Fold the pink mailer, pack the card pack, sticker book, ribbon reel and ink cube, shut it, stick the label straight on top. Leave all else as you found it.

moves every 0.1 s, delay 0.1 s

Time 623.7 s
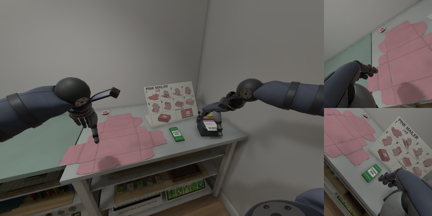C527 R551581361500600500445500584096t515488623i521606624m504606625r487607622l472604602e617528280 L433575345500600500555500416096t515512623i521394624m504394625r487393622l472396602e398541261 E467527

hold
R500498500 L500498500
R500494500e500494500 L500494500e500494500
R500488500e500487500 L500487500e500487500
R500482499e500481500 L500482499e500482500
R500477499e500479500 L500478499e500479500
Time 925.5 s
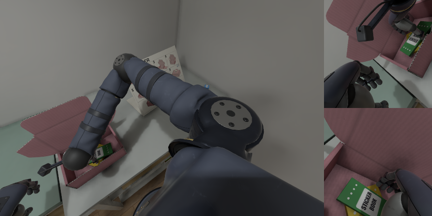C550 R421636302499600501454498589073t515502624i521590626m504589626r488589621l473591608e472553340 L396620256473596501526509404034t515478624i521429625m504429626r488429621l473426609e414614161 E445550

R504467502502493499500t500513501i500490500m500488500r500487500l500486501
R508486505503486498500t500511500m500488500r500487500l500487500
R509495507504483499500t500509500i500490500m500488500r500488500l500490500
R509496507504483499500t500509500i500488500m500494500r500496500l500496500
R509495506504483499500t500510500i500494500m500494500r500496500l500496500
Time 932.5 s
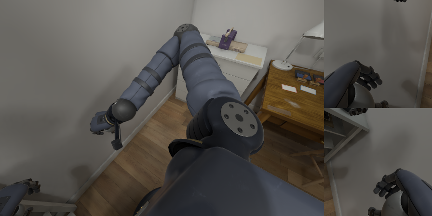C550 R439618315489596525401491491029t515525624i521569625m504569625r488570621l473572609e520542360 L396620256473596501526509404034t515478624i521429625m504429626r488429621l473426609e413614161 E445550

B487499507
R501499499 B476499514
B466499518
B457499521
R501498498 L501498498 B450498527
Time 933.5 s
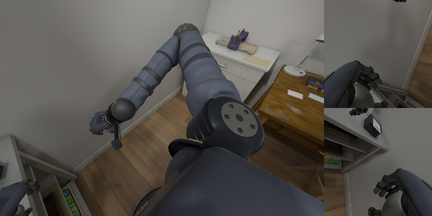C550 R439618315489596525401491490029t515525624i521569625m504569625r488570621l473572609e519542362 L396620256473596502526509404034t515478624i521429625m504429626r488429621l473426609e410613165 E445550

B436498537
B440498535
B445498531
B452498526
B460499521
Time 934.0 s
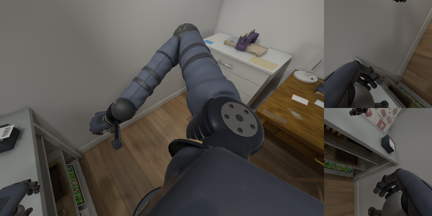C550 R439618315489596525401491490029t515525624i521569625m504569625r488570621l473572609e519542362 L396620256473596502526509404034t515478624i521429625m504429626r488429621l473426609e411614164 E445550

L499501502 B469499515
R499501502 L499501503 B479499511
B490499506
B500499507
B507500519
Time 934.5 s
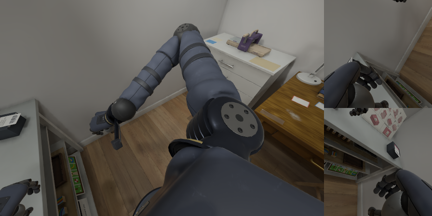C550 R439618315489596525401491490029t515525624i521569625m504569625r488570621l473572609e520542360 L396620256473596502526509404034t515478624i521429625m504429626r488429621l473426609e413614162 E445550

L498501500 B513500536
B518500551
R498500498 B522501562
B524501571
L499500499 B526502574
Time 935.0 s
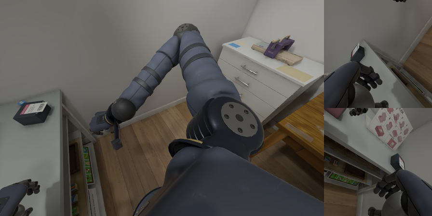C550 R439618315489596525401491490029t515525624i521569625m504569625r488570621l473572609e525542359 L396620255473596501526509404034t515478624i521429625m504429626r488429621l473426609e413614163 E445550

L500500499 B526502575
R499500499 B525502571
B522501563
B519501552
R502499500 B514501539
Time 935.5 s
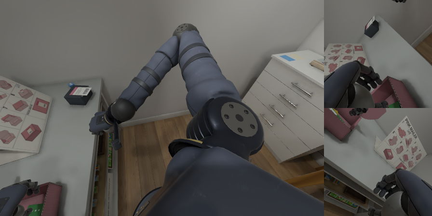C550 R439618315489596525401491490029t515525624i521569625m504569625r488570621l473572609e524542359 L397621255473596501526509404034t515478624i521429625m504429626r488429621l473426609e414613162 E445550

B508501524
R503499500 L502499501
R503499500
hold
hold
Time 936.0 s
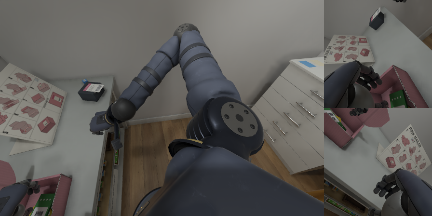C550 R439618315489596525401491490029t515525624i521569625m504569625r488570621l473572609e520542360 L396620256473596502526509404034t515478624i521429625m504429626r488429621l473426609e413614161 E445550

hold
hold
R501500500
hold
hold
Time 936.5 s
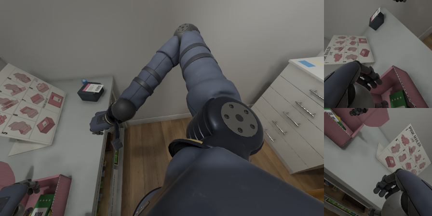C550 R439618315489596525401491490029t515525624i521569625m504569625r488570621l473572609e520542360 L396620256473596501526509404034t515478624i521429625m504429626r488429621l473426609e414614161 E445550

hold
E504500
E520500
E545499
E576499
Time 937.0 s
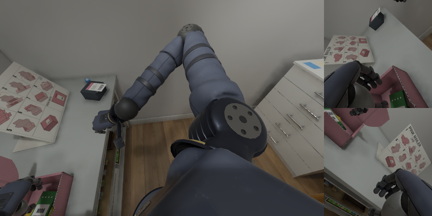C550 R443618318490596525401491495029t515525624i521569625m504569625r488570621l473572609e526542359 L398620260473596503522509403034t515478624i521429625m504429626r488429621l473426609e411614165 E447550

E606498
E631498
E649497
E659497
E661497
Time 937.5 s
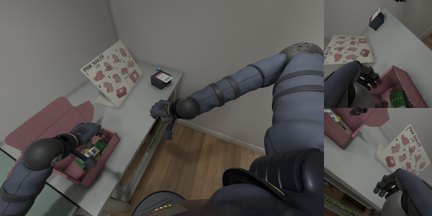C549 R507619333507596526417491555029t515525624i521569625m504569625r488570621l473572609e598543317 L436621314480596518460509409034t515478624i521429625m504429626r488429621l473426609e390614230 E484549

E654497
E639498
E617498
E589499
E556499
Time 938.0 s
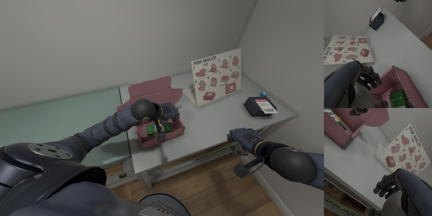C549 R577619298524596514479491597029t515525624i521569625m504569625r488570621l473572609e632543223 L513621334498596527408509463034t515478624i521429625m504429626r488429621l473426609e422614306 E528548

hold
hold
hold
hold
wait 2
L483499498494502503500t500501500i500498500m500499500r500498500l500499500
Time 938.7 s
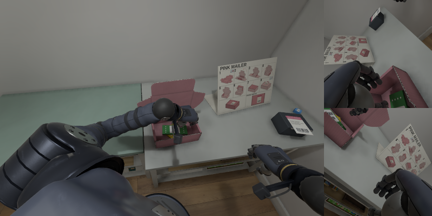C548 R587619286525596510493491599029t515525624i521569625m504569625r488570621l473572609e629543204 L528621331502596527403509476034t515478624i521429625m504429626r488429621l473426609e434614316 E536548

L466499497488504507500t500510500i500490500m500490500r500490500l501493500
L463498497485506507500t500518500i500482500m500484500r500482500l500485500
L467499497484507505500t500518500i500482500m500483500r500482500l500484499
L461499497485507500500m500488500
L452498495487506496500l500496499e439472475
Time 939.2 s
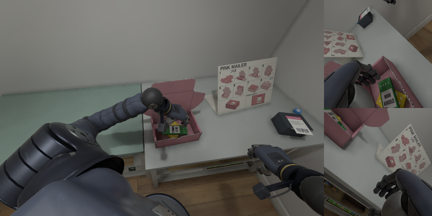C548 R587619286525596510493491599029t515525624i521569625m504569625r488570621l473572609e630543204 L514621329495600507401496484066t515493625i521412626m504413626r488412621l472411609e421606318 E536548

L453497493492505493500l500498499e444478463
L459498494495504491500e462497452
L461500495497502491500e474510444
L456501494499500490500e480514432
L450500493502499490500e486513423
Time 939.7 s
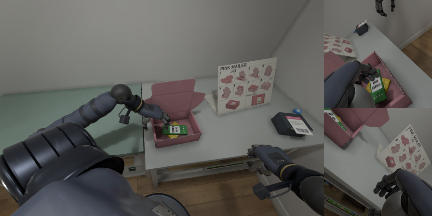C548 R587619286525596510493491599029t515525624i521569625m504569625r488570621l473572609e630543204 L491620325509599493401508492076t515498625i521408625m504407626r488407621l473409609e396600296 E536548

L446500493505497491500
L445501493507495494500
L446502496508493499500
L449502502508492503500
L459502517508491508500
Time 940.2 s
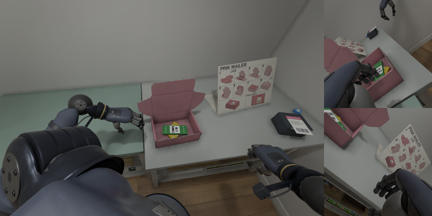C548 R587619287525596510493491599029t515525624i521569625m504569625r488570621l473572609e630543204 L460619323522597506404523486076t515498625i521408625m504407626r488407621l473409609e394604252 E536548

L469502532508490512500
L479502543508490513500
L484501547509490512500
L487500548508491509500
L487501548505494506500
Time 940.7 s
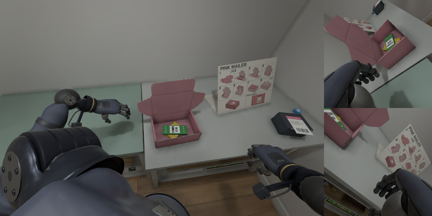C548 R587619286525596510493491599029t515525624i521569625m504569625r488570621l473572609e630543204 L446620341502597522404509473076t515498625i521408625m504407626r488407621l473409609e391602259 E536548

L492502550502496503500
L499503552
L511503551501499500500
L521504548501499501500
L528505546
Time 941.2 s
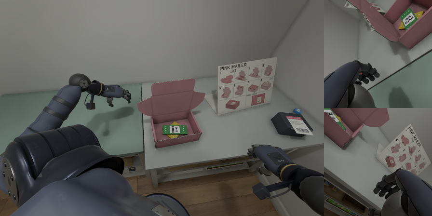C548 R587619286525596510493491599029t515525624i521569625m504569625r488570621l473572609e630543204 L444620368496596526406505467076t515498625i521408625m504407626r488407621l473409609e389597283 E536548

L531505545
L531505544
L530505544501499499500
L528505542501498499500
L527505540
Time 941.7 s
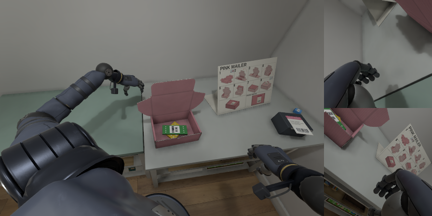C548 R587619286525596510493491599029t515525624i521569625m504569625r488570621l473572609e629543204 L459623393494596526406503466076t515498625i521408625m504407626r488407621l473409609e395587309 E536548

L528505540500499500500
L531505542
L533505544501500500500
L533505545
L533507544501500500500
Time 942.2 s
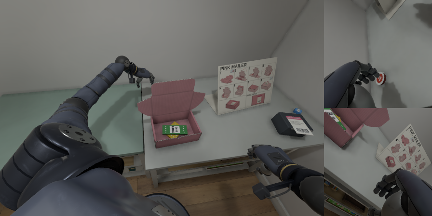C548 R587619286525596510493491599029t515525624i521569625m504569625r488570621l473572609e630543204 L473626416493596526407503464076t515498625i521408625m504407626r488407621l473409609e418590328 E536548

L533510542
L527511532
L517509518501500501500
L510508509
L508508507
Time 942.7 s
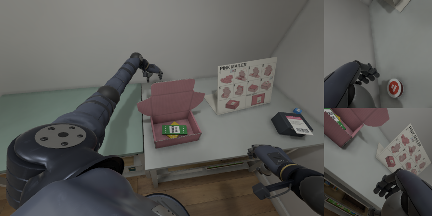C548 R586619286525596510493491599029t515525624i521569625m504569625r488570621l473572609e629543204 L486631435493596526407503463076t515498625i521408625m504407626r488407621l473409609e444586341 E536548

L507509508
L507509509
L506508512501499500500
L506507509
L505505503500500500500e527470506
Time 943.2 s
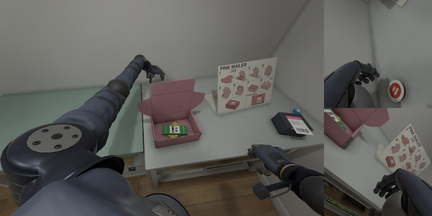C548 R587619286525596510493491599029t515525624i521569625m504569625r488570621l473572609e629543204 L490636440492596527407503462076t515498625i521408625m504407626r488407621l473409609e457579344 E536548

L503502500
hold
hold
hold
hold
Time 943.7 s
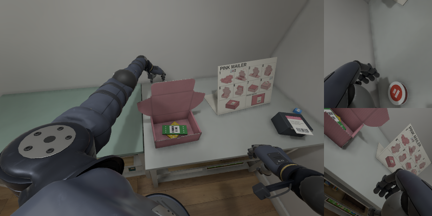C548 R587619286525596510493491599029t515525624i521569625m504569625r488570621l473572609e629543204 L491637441493596527407503463076t515498625i521408625m504407626r488407621l473409609e463571346 E536548

hold
L499499500
hold
hold
hold
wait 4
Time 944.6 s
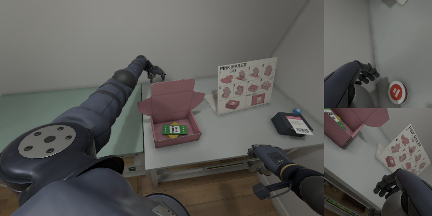C548 R587619286525596510493491599029t515525624i521569625m504569625r488570621l473572609e629543204 L491637441492596527407503462076t515498625i521408625m504407626r488407621l473409609e463571346 E536548

hold
L499500503504500502500e483524493
L501500501508500503500
L503502496508500503500
L503500497508500502500
L503500499
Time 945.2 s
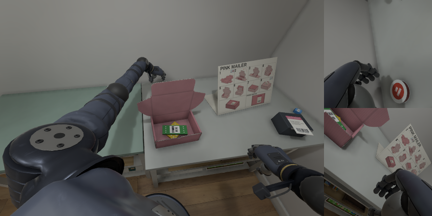C548 R587619286525596510493491599029t515525624i521569625m504569625r488570621l473572609e630543204 L491637441488593536407503462076t515498625i521408625m504407626r488407621l473409609e454584342 E536548

L502500499
hold
hold
R499501500 L499501500
R500506500e500506500 L499505500e501507499
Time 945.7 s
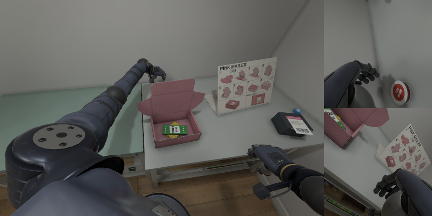C548 R587619286525596510493491599029t515525624i521569625m504569625r488570621l473572609e629543204 L492637441488591539407504463076t515498625i521408625m504407626r488407621l473409609e451587341 E536548

R501514500e500514500 L500513500e501516499
R500521500e500521500 L501521500e501521500
R500522500e500522500 L501523501e500522500
R500520500e500521499 L500521500e499522500
R500514500e500515499 L499514500e499517500
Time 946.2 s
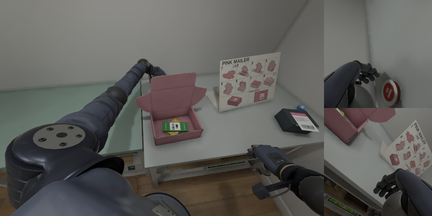C548 R587619286525596510493491599029t515525624i521569625m504569625r488570621l473572609e629542204 L492637441488592539407504463076t515498625i521408625m504407626r488407621l473409609e452586341 E536548

hold
hold
hold
hold
hold
L501504499
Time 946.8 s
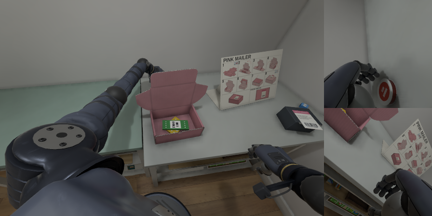C548 R587619287525596510493491599029t515525624i521569625m504569625r488570621l473572609e629543204 L492636441488591539407504463076t515498625i521408625m504407626r488407621l473409609e451587341 E536548

L501507499501500501500
L501509499
L501508499
L501505499
L500503500t501500500
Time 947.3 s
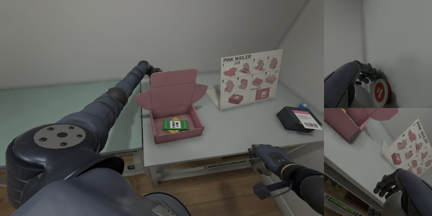C548 R587619287525596510493491599029t515525624i521569625m504569625r488570621l473572609e629543204 L492639441487591540407503463076t514499624i521408625m504407626r488407621l473409609e452588341 E536548

hold
Lt501496500i500504500m500504500r500505500l499504501
Lt501488500i500512500m500511499r500513500l499512501
Li500513500m500512499r500513500
Lt501488500i500512500m500512500r500512500l500506499
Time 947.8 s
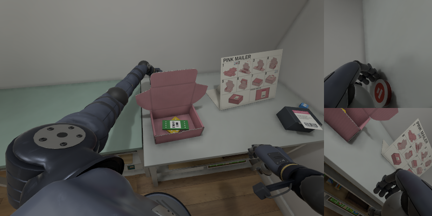C548 R587619287525596510493491599029t515525624i521569625m504569625r488570621l473572609e629543205 L492639441487591540407503463069t514496624i521411625m504412626r488413621l473416611e452588341 E536548

Lt501489500i500511500m500510500r500505500l500500499
Lt501491500i500505500m500505500r500505500l500502499
Lt501495500i500502500m500501500
Lt502482498i500508499m500504499l500502500
Lt503470493i500515497m500508497
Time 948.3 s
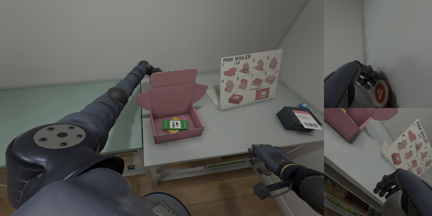C548 R587619287525596510493491599029t515525624i521569625m504569625r488570621l473572609e629543205 L492639441488591540407504463051t514487625i520421626m504422626r488426621l473423609e452588341 E536548

Lt504466491i500518497m500510497
Lt504466491i500521496m500513497r500501500l500502500
Li500522496m501514497r500503500l500503500
hold
Lt503467491
hold
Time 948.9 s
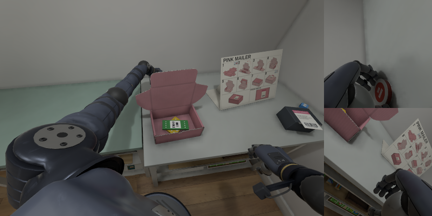C548 R587619287525596510493491599029t515525624i521569625m504569625r488570621l473572609e629543205 L492639441488591540407504463048t514484624i521420625m504422625r488429621l473427609e452588341 E536548

hold
R500495500e500495500 L500499499e502494500
R500487500e500487500 L500490499e502486500
R500480500e500480500 L500480500e501479501
R499477499e500478500 L499476499t503468491i499521496e499477501
R499478499e500478500 L499477499e500477500
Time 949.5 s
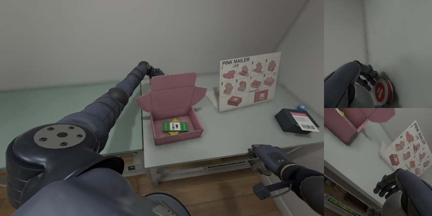C548 R587619286525596510493491599029t515525624i521569625m504569625r488570621l473572609e629543204 L492640441487591539407503463048t514484624i521420625m504422625r488429621l473427609e453588340 E536548

R500483500e500483501 L500483500e501482500
Re500491500 L501492500t503469492m500513497e501491501
hold
R500500500 L500500500
hold
